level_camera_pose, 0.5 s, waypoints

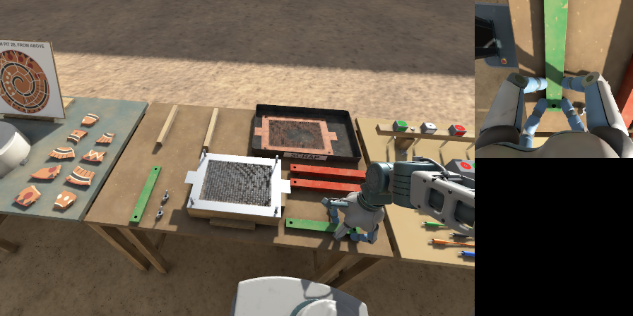R 326 671 288, 0 100 0, 78 0 63, 41, tips 0 -29 157, 32 0 157, 0 31 156, -30 0 157. Base. Head 9 50. Camera 688, 0 77 64, 100 0 0
R581668322500600500578500563041t500500500i500500500m500500500r500500500 B500500500 E500500

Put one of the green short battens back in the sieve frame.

R581650322500600500578500563026t500513495i480500492m500480491r520500492
